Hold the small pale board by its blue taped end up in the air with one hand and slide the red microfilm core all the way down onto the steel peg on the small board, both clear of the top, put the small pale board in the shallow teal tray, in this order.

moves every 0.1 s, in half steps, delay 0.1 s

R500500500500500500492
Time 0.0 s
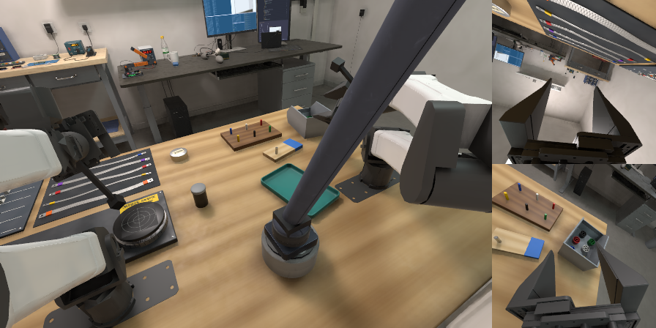C536 R551567412455553571553451570075 L408568361460536584415519451075

R500496508493498494500
R498492520482494484487
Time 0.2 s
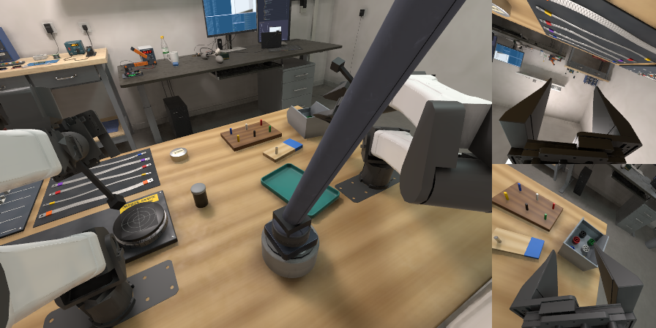C536 R551567412454554571552451570067 L408568361460536584415519451075

R496486534469488470500
R493482546462482460488
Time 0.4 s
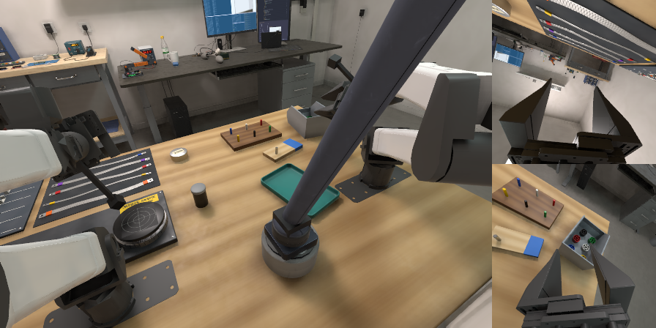C536 R551567414456562565548455575054 L408568361460536584415519451075

R493488552459476455500
R495496551457474454493
